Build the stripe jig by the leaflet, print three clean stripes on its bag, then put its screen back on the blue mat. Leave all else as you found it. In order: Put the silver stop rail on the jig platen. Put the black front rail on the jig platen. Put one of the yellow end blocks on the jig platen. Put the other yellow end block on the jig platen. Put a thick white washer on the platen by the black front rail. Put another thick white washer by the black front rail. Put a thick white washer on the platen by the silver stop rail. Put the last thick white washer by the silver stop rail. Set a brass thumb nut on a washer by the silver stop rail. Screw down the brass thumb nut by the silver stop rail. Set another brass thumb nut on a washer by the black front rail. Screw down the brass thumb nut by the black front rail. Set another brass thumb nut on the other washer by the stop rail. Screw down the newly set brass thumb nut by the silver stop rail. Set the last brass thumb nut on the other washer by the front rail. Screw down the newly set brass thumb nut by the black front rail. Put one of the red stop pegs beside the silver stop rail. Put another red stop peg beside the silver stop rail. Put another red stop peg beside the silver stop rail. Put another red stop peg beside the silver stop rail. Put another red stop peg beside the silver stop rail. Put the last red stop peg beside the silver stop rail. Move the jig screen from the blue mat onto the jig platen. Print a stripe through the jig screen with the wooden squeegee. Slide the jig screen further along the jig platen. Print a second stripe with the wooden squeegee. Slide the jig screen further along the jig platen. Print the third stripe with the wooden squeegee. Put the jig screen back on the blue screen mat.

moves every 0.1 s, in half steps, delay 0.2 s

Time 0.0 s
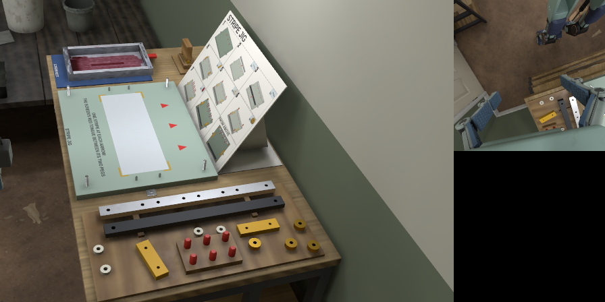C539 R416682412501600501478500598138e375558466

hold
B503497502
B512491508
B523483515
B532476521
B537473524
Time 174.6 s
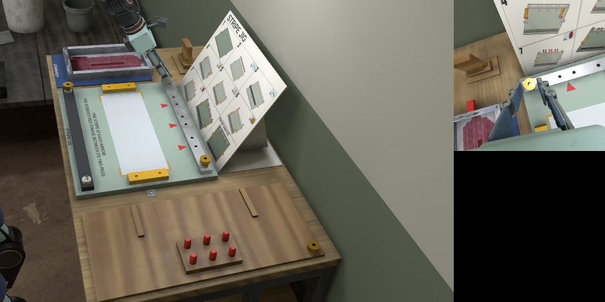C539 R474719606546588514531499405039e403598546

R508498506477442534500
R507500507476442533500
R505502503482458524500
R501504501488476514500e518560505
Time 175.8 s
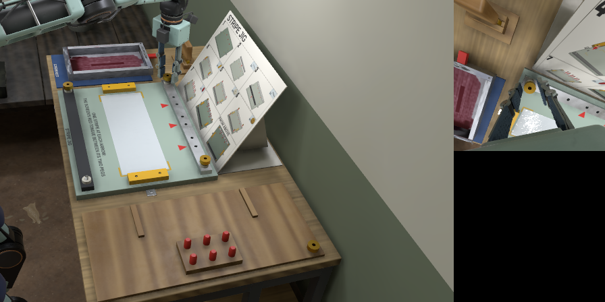C539 R476719607498600501585502448037e437630531

hold
hold
hold
hold
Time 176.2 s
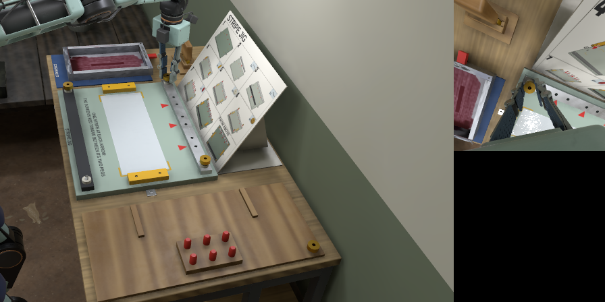C539 R477719607498600501585502447026e437630531

R497500503500526500500
R497500503501556501500
R497500503503586500500e506492495
R496500504501604499500
R496500504503614500500
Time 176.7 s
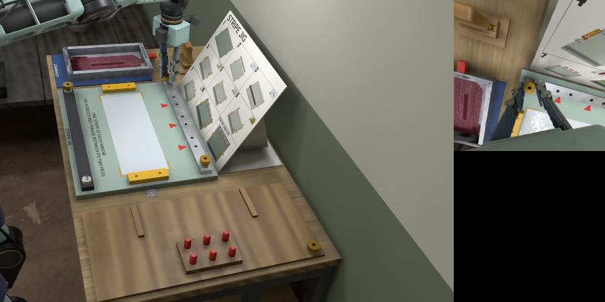C539 R477719607498600501573502431025e437629531

R496500504503616500500
R494500505503614500500
R495500507503614500500
R495500507503616500500
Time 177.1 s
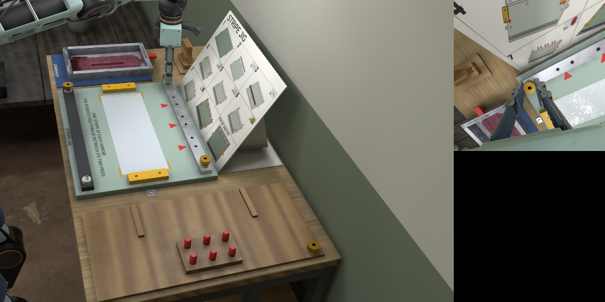C539 R477719606500600501499501400025e436627531

R497500508503616497500
R497500508503614497500
R498500510503616497500e490492507
R498500510503616497500e490494509
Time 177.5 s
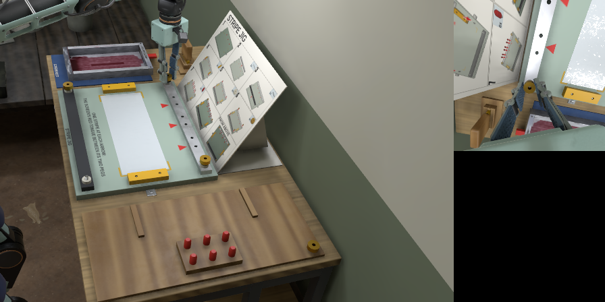C539 R477719606501600500424501435025e434625533

R498500510503618497500e488494511
R501500510502618496500e485498511
R501500510502614496500
R502500509502616496500
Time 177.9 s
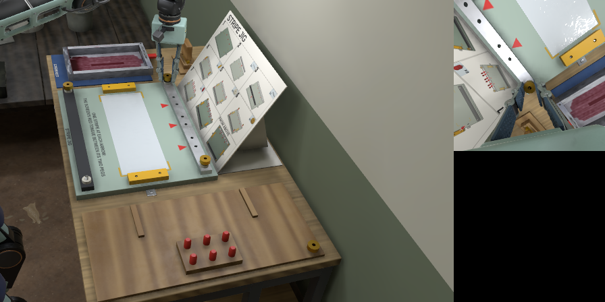C539 R476719606501600499401501516025e432624535

R502500509502618496500
R504500507500614494500
R504500507499614496500
R504500504500616497500
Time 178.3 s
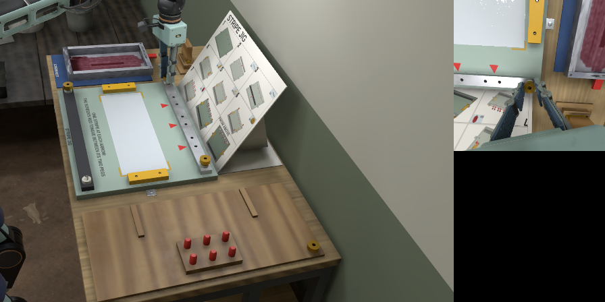C539 R476719606499600498448501586025e430625537

R504500504500616497500
R503500503500616497500
R503500503500618497500
R504502502499618499500
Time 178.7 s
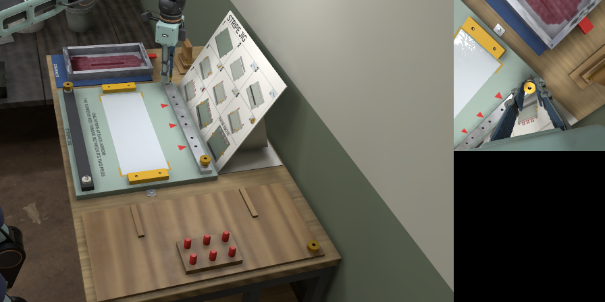C539 R476719607498600498530502595025e428625539

R503502500499614499500
R501502499499614499500
R500502500499614499500e496492501
R500502500499616499500
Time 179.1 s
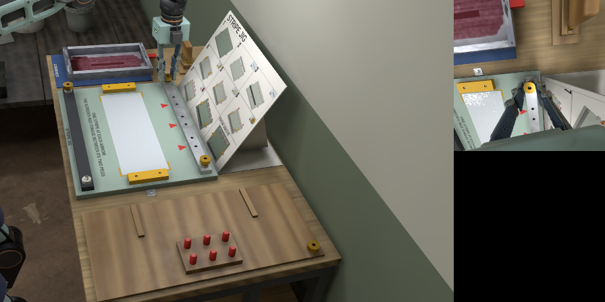C539 R476719607497600500593503538025e427625540

R499502499499610499500
R497504497499580499500e472490523
R497504497497548500500e456502534
R496504496497532500500e448512541
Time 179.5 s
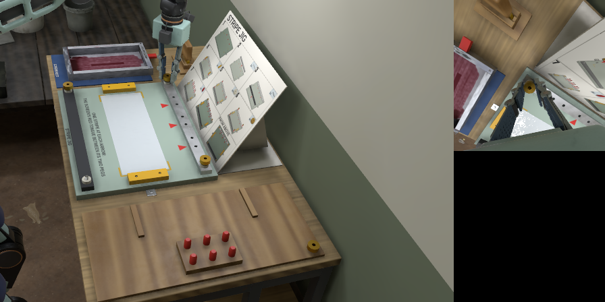C539 R477719607498600501590503456025e426623541

R496504496497528500500e445524541
R496502498497520500500e462526529
hold
hold
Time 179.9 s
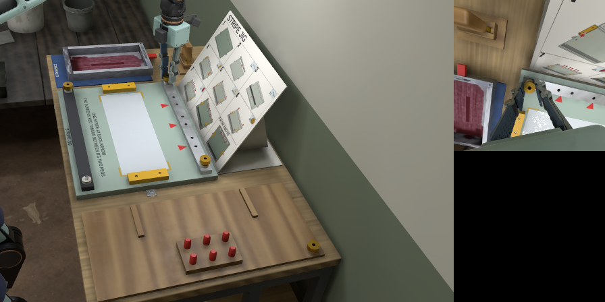C539 R477719607498600502572503431025e416625549

R500500500500500500500
hold
hold
hold
hold
